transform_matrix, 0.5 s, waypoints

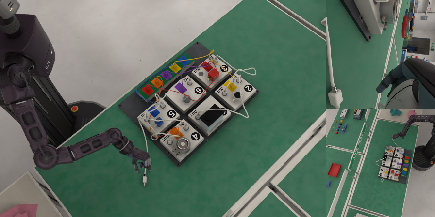R 547 -360 83, 19 -72 -67, 97 25 1, 16, tips 12 20 104, 13 60 105, 5 36 62, -8 34 55, -18 33 50. Base. Camera 754 -737 1486, -10 43 -90, 99 13 -5
matrix: -0.157 0.969 0.189 0.547 0.650 0.246 -0.719 -0.360 -0.743 0.010 -0.669 0.083; gripper: 0.016; thumb: 0.012 0.020 0.104; index: 0.013 0.060 0.105; middle: 0.005 0.036 0.062; ring: -0.008 0.034 0.055; little: -0.018 0.033 0.050
base: 0.000 0.000 0.000

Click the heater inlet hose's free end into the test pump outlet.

matrix: -0.077 0.994 0.077 0.546 0.676 0.109 -0.729 -0.373 -0.733 -0.004 -0.680 0.012; thumb: 0.012 0.019 0.104; index: 0.013 0.059 0.105; middle: 0.005 0.037 0.062
